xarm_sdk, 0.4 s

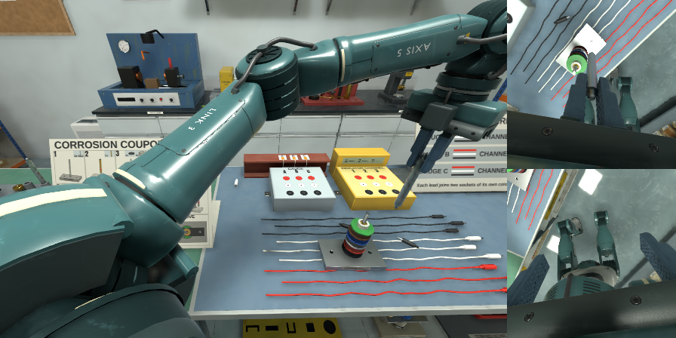R 335 -110 449, 0 0 -100, 0 -100 0, 110. L 544 62 296, -1 1 -100, -28 -96 -1, 13. Base. Head 44 34. Camera 93 62 501, 60 57 -56, 69 -72 0
right.set_servo_cartesian([335.0, -110.4, 449.4, -180.0, 0.0, 0.0])
right.set_gripper_position(850)
left.set_servo_cartesian([543.8, 61.6, 295.7, -179.5, 0.6, -16.4])
left.set_gripper_position(101)
base.move(0.0, 0.0, 0.0)
head.move(43.9, 34.1)

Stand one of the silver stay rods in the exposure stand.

right.set_servo_cartesian([335.0, -110.5, 449.4, -180.0, 0.0, 0.0])
left.set_servo_cartesian([544.4, 61.7, 237.3, -179.6, 0.7, -16.5])
left.set_gripper_position(58)
base.move(0.1, -0.1, 0.0)
